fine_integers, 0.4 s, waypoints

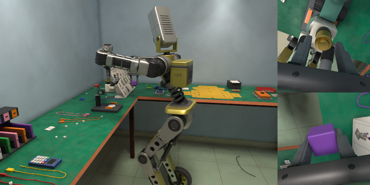R 412 -219 150, 0 0 -100, 94 33 0, 41. L 466 84 257, 3 1 -100, 44 -90 1, 44. Base. Camera -432 1324 540, 45 -86 -26, -89 -46 -1
41197,-21854,14993,-18138,-25647,-11,4119,46642,8352,25688,-30597,-7022,-491,4420,0,0,0

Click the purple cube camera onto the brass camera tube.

41117,-21901,15078,-18138,-25649,-16,3119,46642,8352,29188,-30638,-6815,-478,4420,-40,-3,3
